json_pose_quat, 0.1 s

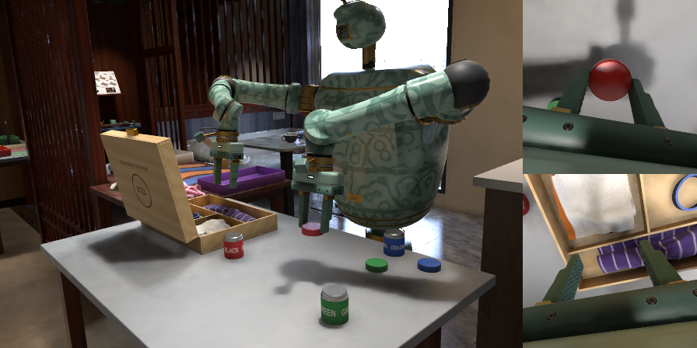R 473 -225 149, 14 1 -99, -1 -100 -1, 72. L 513 180 122, 18 3 -98, 10 -100 -1, 50. Base. Camera 1170 835 437, -61 -77 -21, -78 63 -5
{"right": {"position": [0.473, -0.225, 0.149], "rotation": [0.005, -0.998, 0.004, -0.068], "gripper": 0.072}, "left": {"position": [0.513, 0.180, 0.122], "rotation": [0.009, -0.995, -0.049, -0.088], "gripper": 0.050}, "base": [0.000, 0.000, 0.000]}

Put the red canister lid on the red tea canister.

{"left": {"position": [0.522, 0.145, 0.123], "rotation": [0.005, -0.995, -0.027, -0.094], "gripper": 0.040}}
